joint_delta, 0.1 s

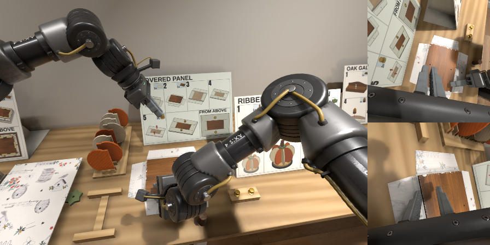R joints 99 -12 -121 114 -40 -46 -89, 425 145 29, 46 52 -72, 74 22 63, 30. L joints 106 37 -87 94 -71 20 -98, 586 165 239, 15 -48 -87, -96 -30 0, 6. Torso joints 655. Base. Camera 136 13 563, 78 12 -62, 15 -99 0

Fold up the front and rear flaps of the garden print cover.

R486519535496470544498500 L501500500499499501500502 B500500500
